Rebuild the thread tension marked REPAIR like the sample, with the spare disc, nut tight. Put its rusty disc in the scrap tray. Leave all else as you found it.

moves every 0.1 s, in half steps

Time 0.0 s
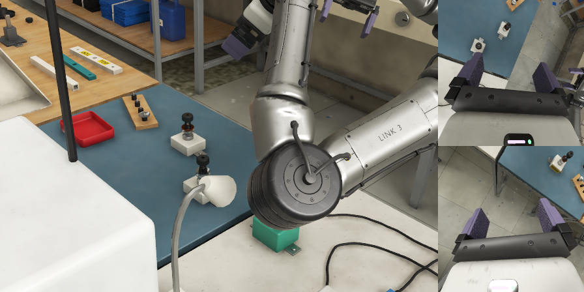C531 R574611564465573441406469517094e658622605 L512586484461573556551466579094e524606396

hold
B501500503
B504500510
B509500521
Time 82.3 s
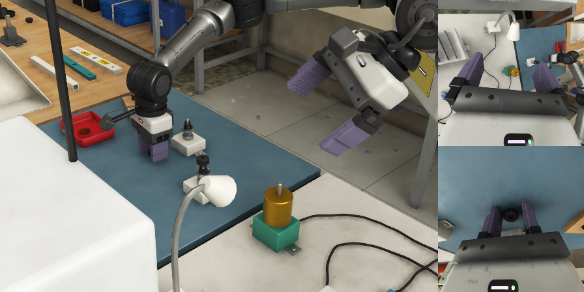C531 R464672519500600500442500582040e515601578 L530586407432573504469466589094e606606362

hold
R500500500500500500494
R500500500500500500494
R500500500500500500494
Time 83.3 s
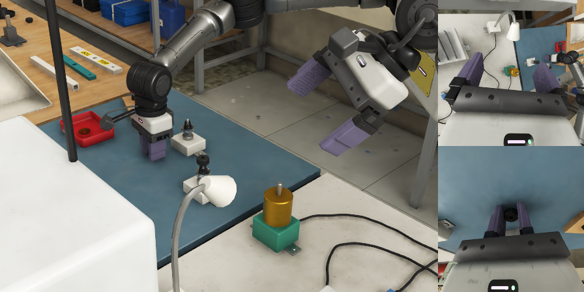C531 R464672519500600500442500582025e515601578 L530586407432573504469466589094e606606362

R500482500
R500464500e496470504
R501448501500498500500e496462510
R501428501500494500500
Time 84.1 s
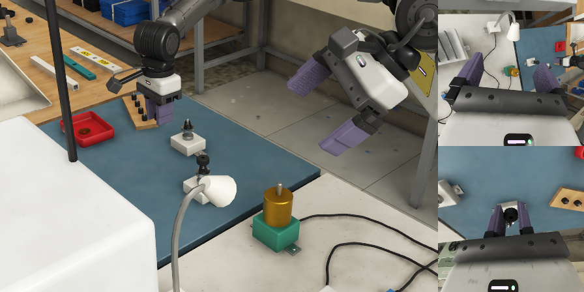C531 R470649522499600500433499574025e515587587 L530586407432573504469466589094e606606362

R571482534500482497500e514476563
R567496530500484497500e516486560
R554508524500488500500e513496543
R531512514500492500500
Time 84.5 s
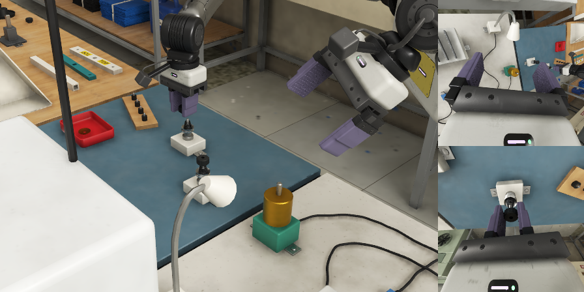C531 R483648528499600500426499567025e518584598 L530586407432573504469466589094e606606362

R513514506
R503512503
R501508501
R500504500
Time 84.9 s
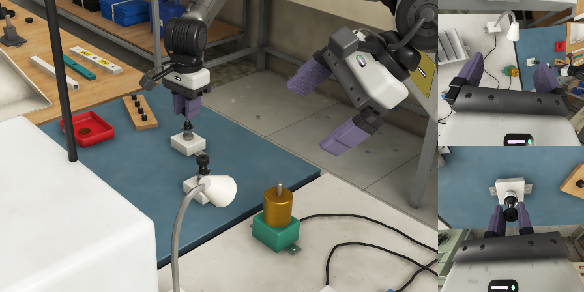C531 R484650528500600500425500566025e519585600 L530586407432573504469466589094e607606362

hold
hold
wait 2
R500502500
R500504500
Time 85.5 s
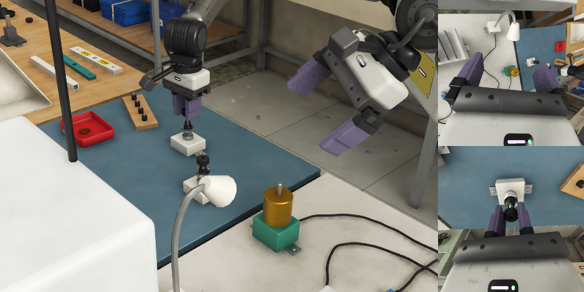C531 R484651528500600500425500566025e518585600 L530586407432573504469466589094e607606362

R500508500
R500508500
R500510500
R500508500
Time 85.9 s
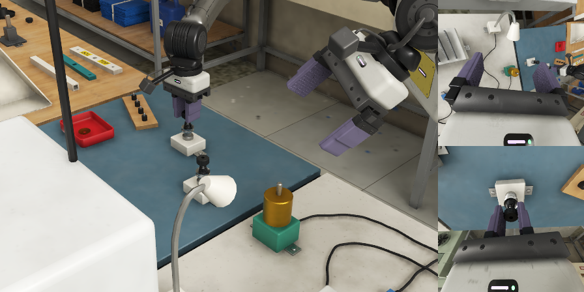C531 R484652528500600500425500566025e518586600 L530586407432573504469466589094e607606362

R500508500
hold
R500502500500508500500
R500502500500546500500
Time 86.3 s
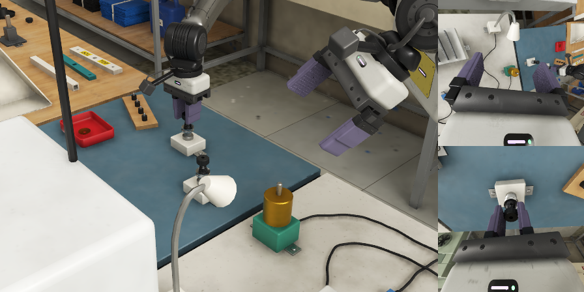C531 R484653528500600500428500570025e518587600 L530586407432573504469466589094e607606362

R500502500500588500500e500500500
R500502500500612500500
R500502500500618500500e500500500
R500502500500620500500
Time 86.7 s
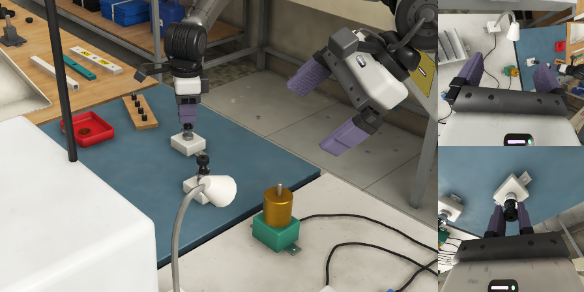C531 R484653528500600500498500600025e518587600 L530586407432573504469466589094e606606362

R500502500500620500500e500498497
R501502499500618500500
R501502499500618500500e500498500
R501502499499618501500
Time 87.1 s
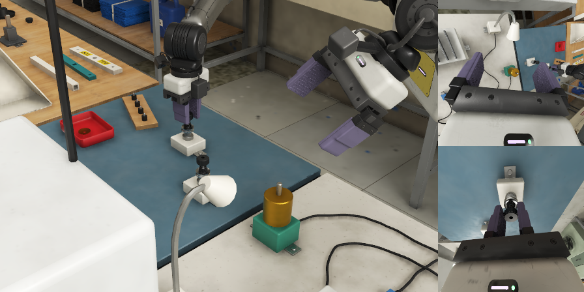C531 R484653529500600500573500569025e518587599 L530586407432573504469466589094e606606362

R500502497499618501500e500498497
R500502497500618500500
R500502497500618500500e498498496
R500502497499618501500
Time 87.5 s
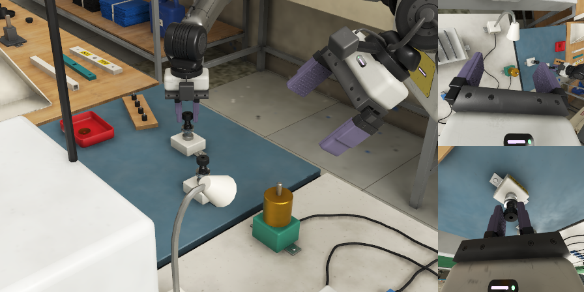C531 R484653529500600500600500493025e518586599 L530586407432573504469466589094e607606362

R499502499499618501500e498496496
R499502499500618500500
R499502499500618500500
R499502499499618501500e500502500
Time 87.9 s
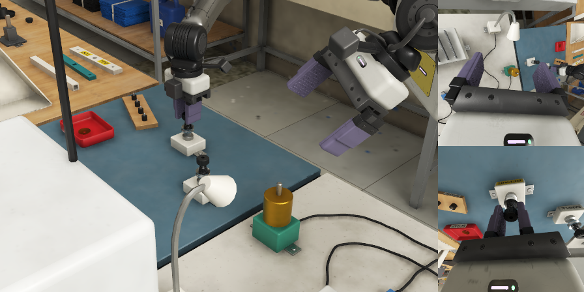C531 R484653529500600500562500422025e518586599 L530586407432573504469466589094e606606362

R499502499499618501500
R499502499500618500500e498498496
R499502499500618500500
R499502499500618500500e500492497
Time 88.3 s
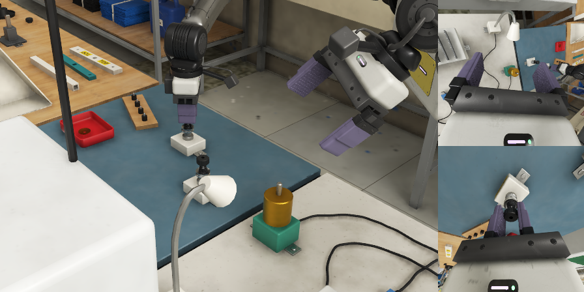C531 R484653528500600500484500401025e518585599 L530586407432573504469466589094e606606363

R497502500499618501500
R497502500501618501500
R497502500501618501500
R497502500499618501500e500498500
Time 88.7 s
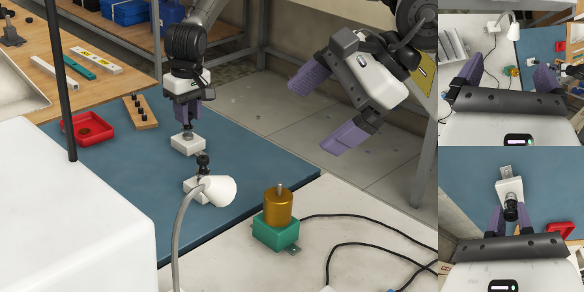C531 R484653528500600500417500445025e518585599 L530586407432573504469466589094e607606362

R499502501499612501500
R499502501500574500500
hold
hold
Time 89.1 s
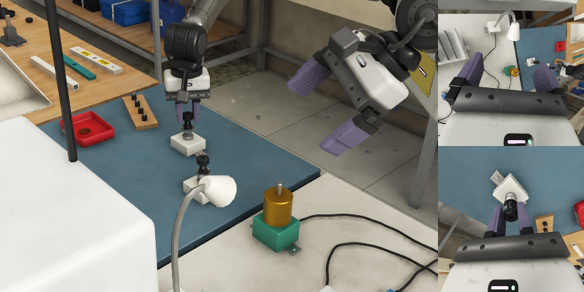C531 R484653528500600500401500485025e518585599 L530586407432573504469466589094e606606362

hold
R499502501500500500510
hold
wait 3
R500500500
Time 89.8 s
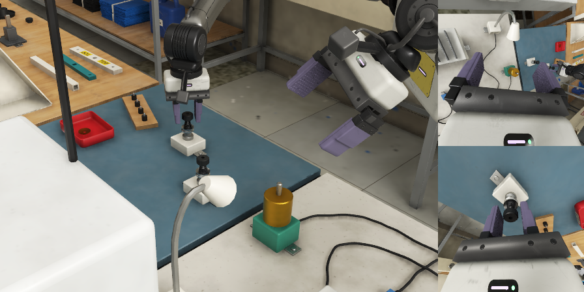C531 R484653528500600500401500485035e518585599 L530586407432573504469466589094e606606362

R500500500500474500500
R500500500500430500500e500498500
R500500500500396500500
R500498500500384500500
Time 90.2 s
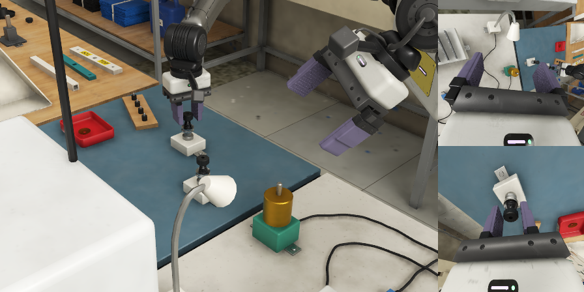C531 R484653528500600500415500447035e518585599 L530586407432573504469466589094e606606362

R500500500500382500500e500502500
R500500500500382500500
R500500500500382500500e498498496
R500500500500382500500
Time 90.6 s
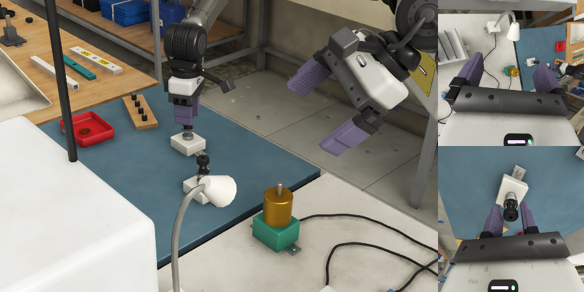C531 R484653528500600500482500402035e518585599 L530586407432573504469466589094e606606363

R500500500500382500500
R500502500500382500500e501502501
R500500500500382500500
R500498500500382500500
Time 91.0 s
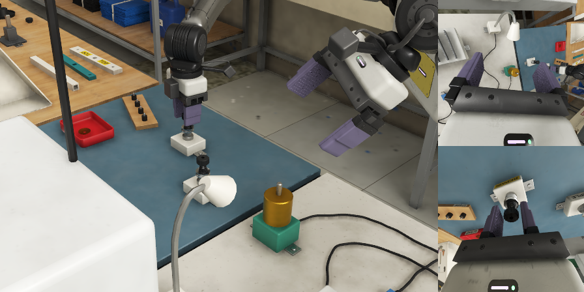C531 R484653528500600500561500420035e518586599 L530587407432573504469466589094e607606362

R500498500500382500500e500498500
R500502500501382501500
R500500500501382501500
R501502499501382499500e500504500
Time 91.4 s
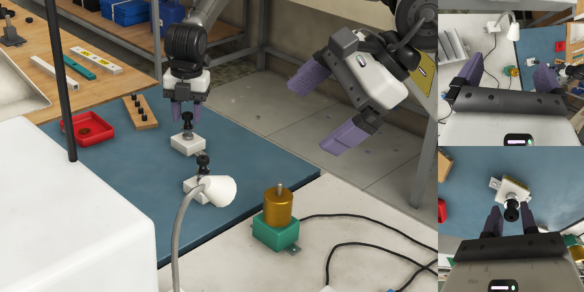C531 R484653528499600500600501492035e518586600 L530586407432573504469466589094e606606362

R500500500501382499500
R500500500500382500500e501496501
R500500500500382500500
R500498500500382500500
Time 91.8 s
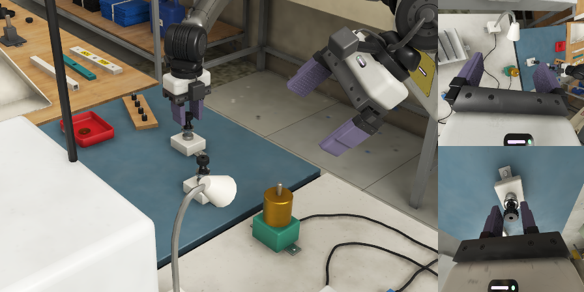C531 R484653528500600500574500568035e518586599 L530586407432573504469466589094e606606362

R500500500500382500500e501502501
R500500500500384500500
R500500500500382500500e500498500
R500500500500382500500
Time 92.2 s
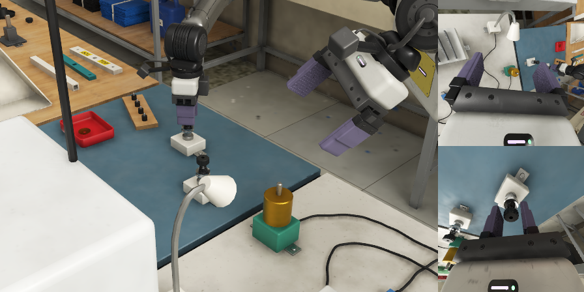C531 R484653528500600500500500600035e518587600 L530586407432573504469466589094e606606362

R500500500500382500500
R500500500500382500500e499500501
R500500500500408500500
R500500500500452500500
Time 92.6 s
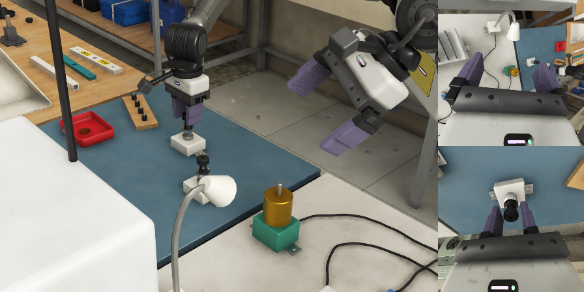C531 R484653528500600500430500571035e518587600 L530586407432573504469466589094e606606362

R500500500
hold
R500500500500500500486
hold
hold
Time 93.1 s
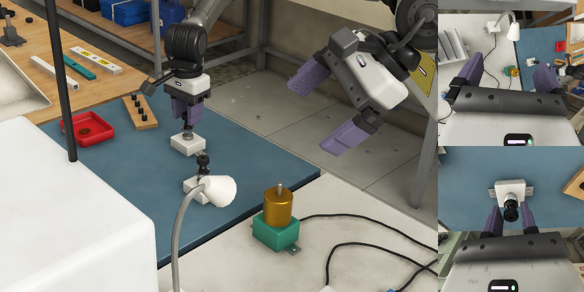C531 R484653528500600500425500566035e518587600 L530586407432573504469466589094e606606362

hold
hold
hold
hold
hold
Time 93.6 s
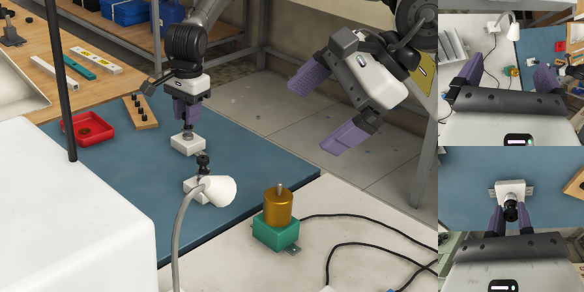C531 R484653528500600500425500566025e518587600 L530586407432573504469466589094e606606362

R500500500500526500500
R500500500500570500500e499498499
R500500500500604500500
R500500500500616500500e499498499
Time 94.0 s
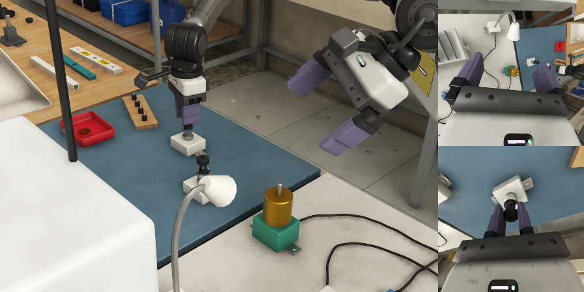C531 R484653528500600500467500595025e518587600 L530586407432573504469466589094e606606362

R500500500500618500500
R500500500500618500500e501492499
R500500500500618500500
R500500500500618500500
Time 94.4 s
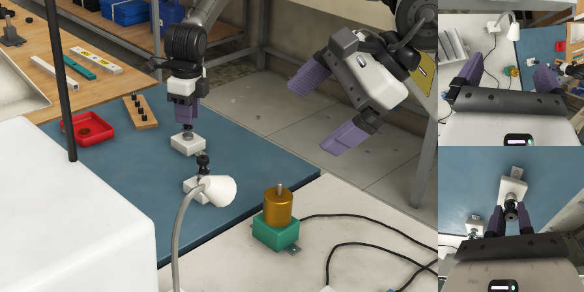C531 R484653528500600500548500588025e518586599 L530586407432573504469466589094e606606362

R500500500500618500500
R500500500500618500500e500496497
R500500500500618500500
R500500500500618500500
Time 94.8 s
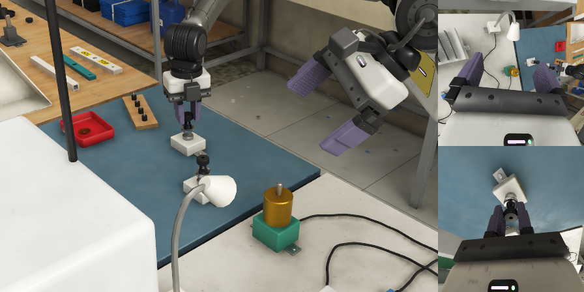C531 R484653528500600500597500524025e518586599 L530586407432573504469466589094e606606362

R500500500499618501500e500498500
R500500500500618500500
R500500500500618500500
R499500499500618500500e500500500
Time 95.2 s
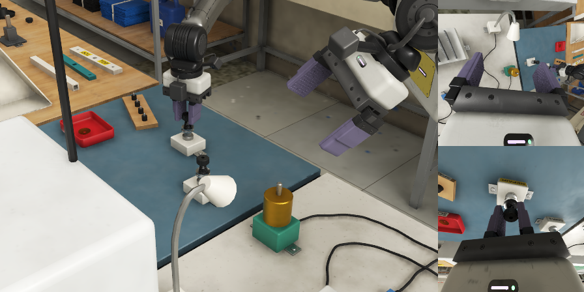C531 R484653528500600500583500445025e518586599 L530586407432573504469466589094e606606362

R499500499500618500500
R499500499500618500500e500492497
R500500500500618500500
R500500500500618500500
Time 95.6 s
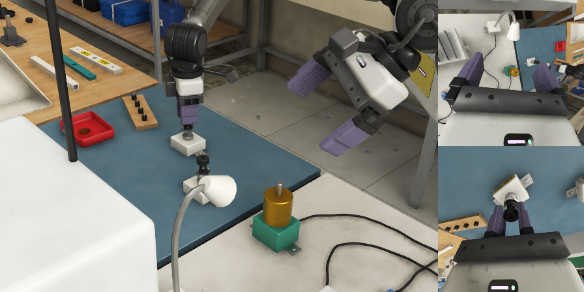C531 R484653528500600500515500401025e518585599 L530586407432573504469466589094e606606362

R500500500500618500500
R499500499500618500500e498496496
R499500499500618500500
R500500500500618500500
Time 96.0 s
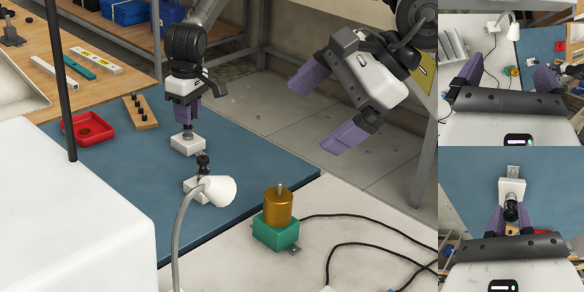C531 R484654528500600500437500422025e518585599 L530586407432573504469466589094e606606363

R500500500500618500500e501494501
R500500500500618500500
R500500500500594500510
R500500500501550501500
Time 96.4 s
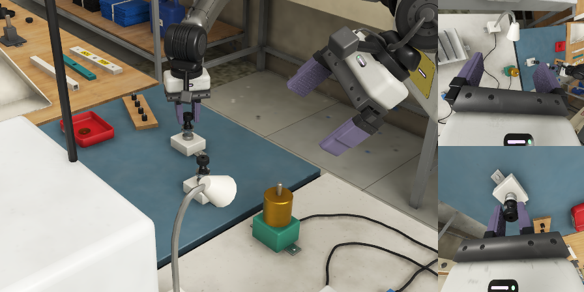C531 R484654528500600500402500482026e518585599 L530586407432573504469466589094e607606362

hold
hold
hold
hold
R500500500499454499500
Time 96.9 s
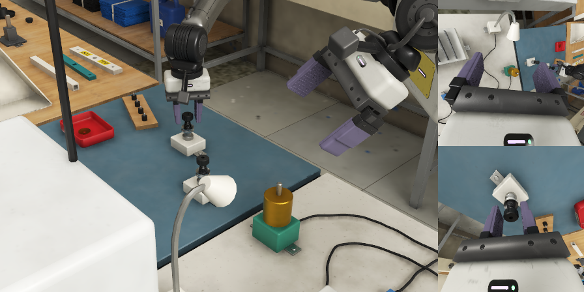C531 R484654528500600501402500482035e518585599 L530586407432573504469466589094e607606362

R500500500499408499500e500498500
R500500500500384500500
R499498499501382501500
R500500500500382500500
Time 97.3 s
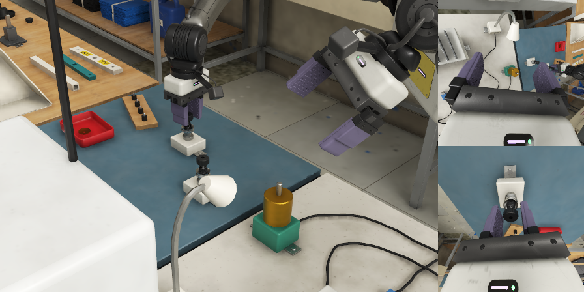C531 R484653528499600500444500417035e518585599 L530586407432573504469466589094e607606362

R500500500500382500500e500498500
R500502500500382500500
R500500500500382500500
R500500500501382499500e500502500
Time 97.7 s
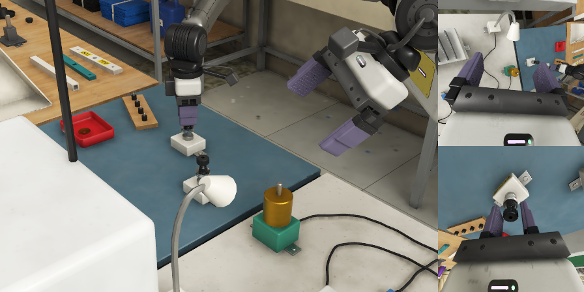C531 R484653528500600500524500403035e518586599 L530586407432573504469466589094e607606362

R500500500501382499500
R500500500500382500500
R500502500500382500500e500502500
R500500500500382500500
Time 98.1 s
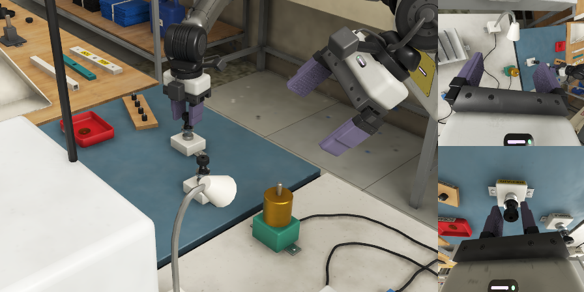C531 R484654528500600500588500452035e518586599 L530586407432573504469466589094e606606362

R500498500500382500500
R500500500500382500500e501498501
R500500500500382500500
R500500500501382501500
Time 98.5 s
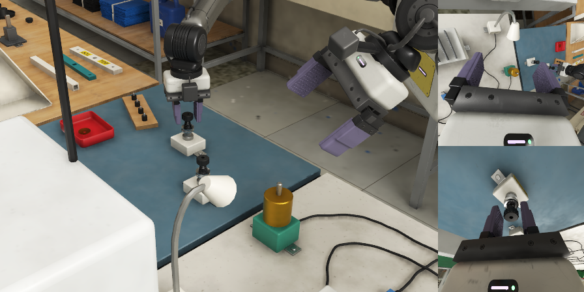C531 R484653528500600500595500532035e518586599 L530586407432573504469466589094e606606362

R500500500500382500500e500502500
R500500500500382500500
R500500500500382500500
R500500500500382500500e499500501
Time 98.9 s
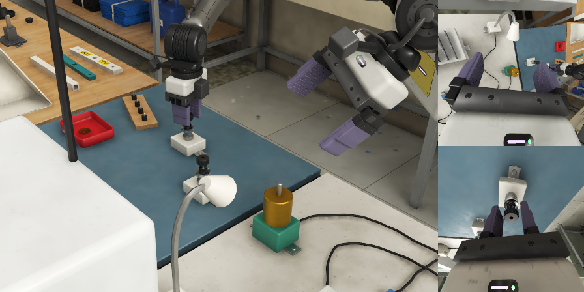C531 R484654528500600500540500591035e518587600 L530586407432573504469466589094e606606362

R500500500500382500500
R500500500500382500500
R500500500500382500500e499500501
R500500500500382500500
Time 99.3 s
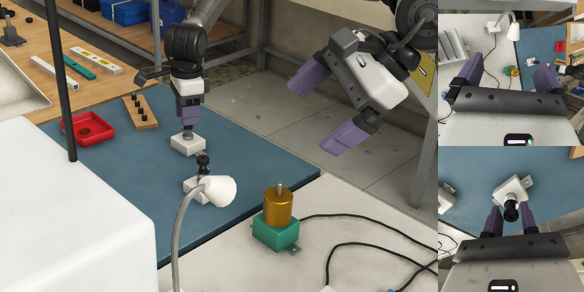C531 R484654528500600500459500591035e518587600 L530586407432573504469466589094e606606362

R500500500500388500500
R500500500500428500500e497498500
hold
R500500500500496500500
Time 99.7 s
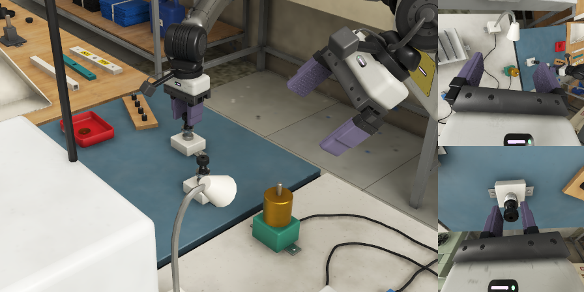C531 R484654528500600500425500566035e518587600 L530586407432573504469466589094e606606362

R500500500500500500486
hold
hold
hold
hold
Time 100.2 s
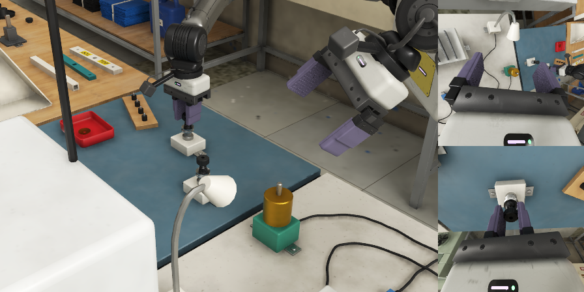C531 R484654528500600500425500566025e518587600 L530586407432573504469466589094e606606362

hold
R500500500500508500500
R500500500500546500500
R500500500500588500500
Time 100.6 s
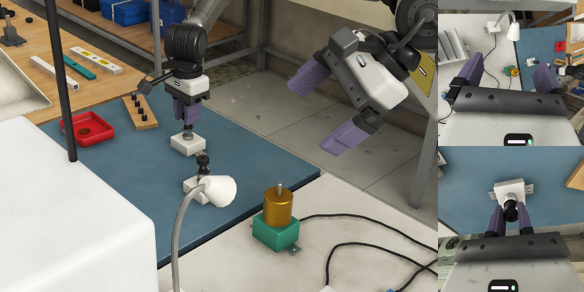C531 R484654528500600500434500575025e518587600 L530586407432573504469466589094e606606362

R500500500500612500500e497498500
R500500500500618500500
R500500500500618500500e499496499
R500500500500618500500
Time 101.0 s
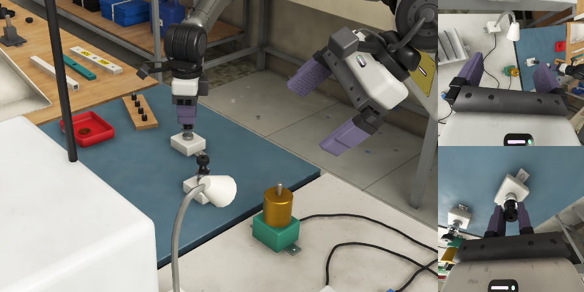C531 R484654528500600500518500598025e518587599 L530586407432573504469466589094e606606362

R500500500500618500500e499496499
R500500500500618500500
R500500500500618500500
R500500500500618500500e499498499
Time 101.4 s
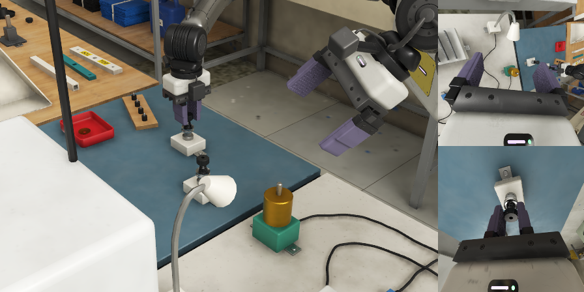C531 R484654529500600500585500553025e518587600 L530586407432573504469466589094e606606363

R499500499499618501500
R499500499499618501500e499494499
R499500499500618500500
R499500499500618500500
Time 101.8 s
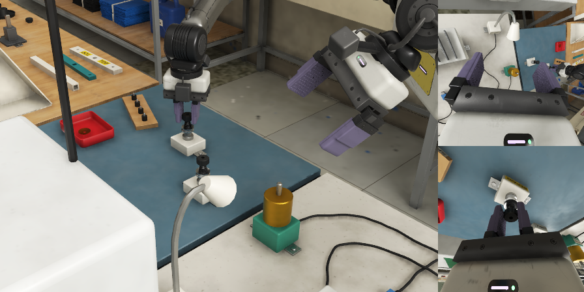C531 R484654529500600500599500483025e518586599 L530586407432573504469466589094e606606363

R499500499500618500500e499498499 Le499500499
R499500499500618500500
R499500499501618501500
R499500499501618501500e500494497
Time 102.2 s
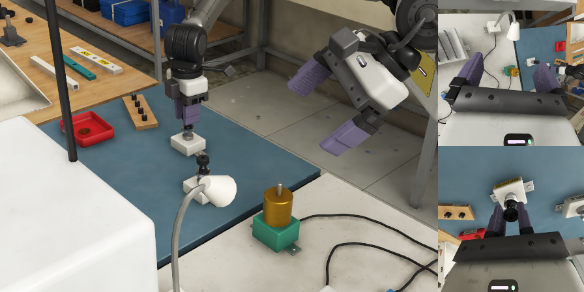C531 R484654528500600500545500411025e518586599 L530586407432573504469466589094e606606362

R499500499500618500500
R499500499500620500500
R499500499500620500500e500498500
R499500499500618500500
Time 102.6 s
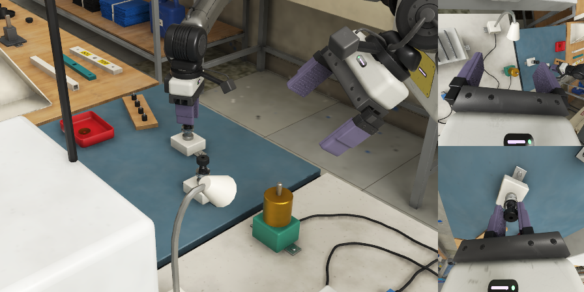C531 R484654528500600500464500407025e518586599 L530586407432573504469466589094e606606362

R497500500500618500500
R497500500500618500500e500498500
R497500500500618500500
R497500500501610501510
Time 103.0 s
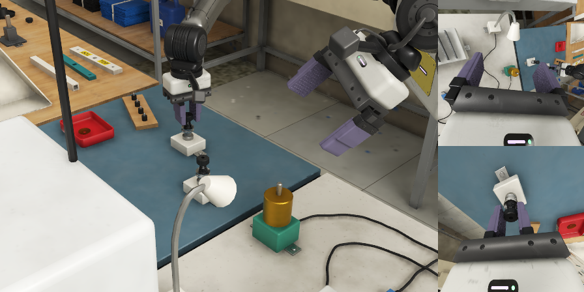C531 R484654528500600500407500463025e518585599 L530586407432573504469466589094e606606363

R499500501501572501500e500494497
R500500500500530500500
hold
hold
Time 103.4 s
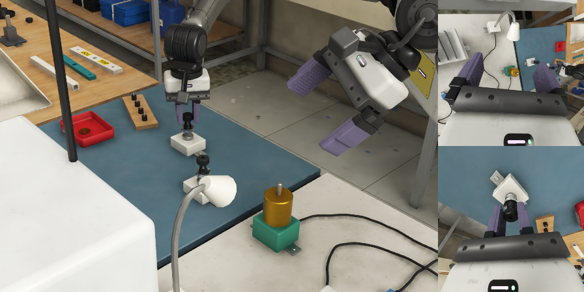C531 R484654528500600500401500485025e518585599 L530586407432573504469466589094e606606362

hold
hold
hold
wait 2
R499500501500454500500
